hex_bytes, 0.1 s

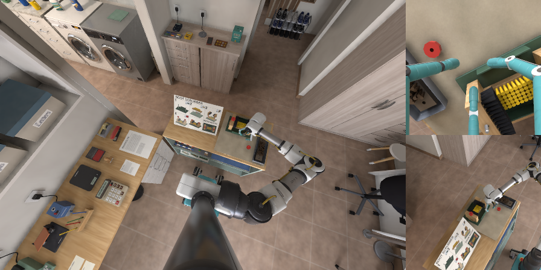R 355 1072 409, 1 100 1, -20 -1 98, 50, tips 0 -31 200, 27 16 200, -27 16 199. Base. Camera 1185, 0 93 36, 100 0 0

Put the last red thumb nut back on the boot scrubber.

80A72C8417FE8095D9B84800800800800800800800800800800800800
